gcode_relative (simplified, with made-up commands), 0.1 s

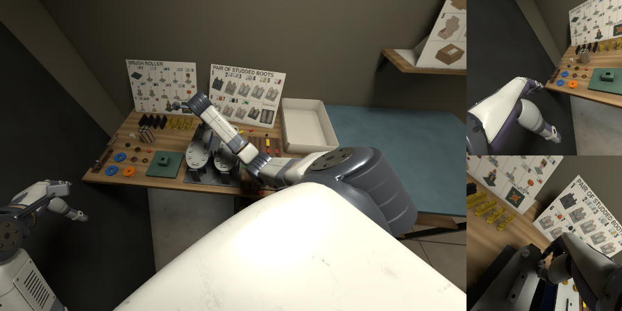R 628 -317 134, -1 -1 -100, 71 -70 0, 11, tips 14 29 124, 15 65 126, 7 44 68, -10 41 60, -22 40 54. L 497 197 253, 18 -9 -98, -98 -8 -18, 96, tips 15 12 123, 21 -106 124, 4 -106 125, -13 -107 122, -28 -104 102. Base. Head -40 54. Camera 106 -47 672, 45 -37 -81, -64 -77 0

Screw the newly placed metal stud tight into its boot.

T1 G91 G1 X-0.3 Y-0.1 Z-0.2 A0.0 B0.0 C11.6 S10.5
T1 M100 (thumb) 0.9 0.1 0.0
T1 M100 (little) 0.2 -0.2 1.1
